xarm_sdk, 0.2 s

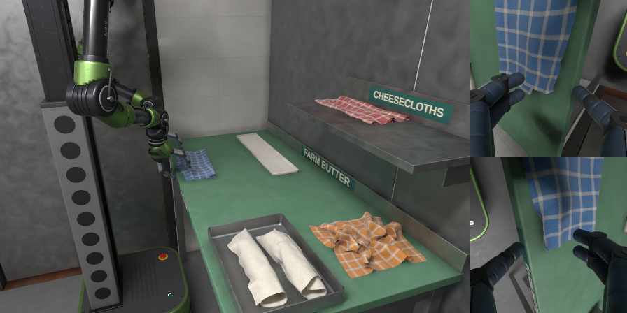R 251 -78 841, 59 -1 -81, 81 0 59, 61, tips 0 -39 146, 12 38 147, -12 38 147. L 256 154 841, 58 0 -81, -81 0 -58, 60, tips 0 39 146, 12 -38 147, -12 -38 147. Base. Camera 103 -1269 1393, 28 88 -39, 95 -31 -1
right.set_servo_cartesian([251.1, -77.6, 841.0, 144.1, 0.3, 89.9])
right.set_gripper_position(408)
right.move_thumb(0.0, -39.4, 145.7)
right.move_index(11.5, 38.2, 146.5)
right.move_middle(-11.5, 38.2, 146.9)
left.set_servo_cartesian([255.8, 154.1, 840.8, -144.3, -0.2, -89.9])
left.set_gripper_position(405)
left.move_thumb(0.0, 39.2, 145.8)
left.move_index(11.5, -37.9, 147.1)
left.move_middle(-11.5, -37.8, 146.8)
base.move(0.0, 0.0, 0.0)

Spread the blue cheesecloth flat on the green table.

right.set_servo_cartesian([250.0, -77.8, 816.0, 142.7, -0.1, 89.9])
right.set_gripper_position(443)
right.move_thumb(0.0, -42.0, 145.7)
right.move_index(11.5, 40.6, 146.5)
right.move_middle(-11.5, 40.8, 146.9)
left.set_servo_cartesian([254.8, 153.8, 815.8, -142.6, -0.1, -89.9])
left.set_gripper_position(441)
left.move_thumb(0.0, 41.5, 145.8)
left.move_index(11.5, -40.3, 147.0)
left.move_middle(-11.5, -40.3, 146.8)
base.move(0.0, -0.1, 0.0)
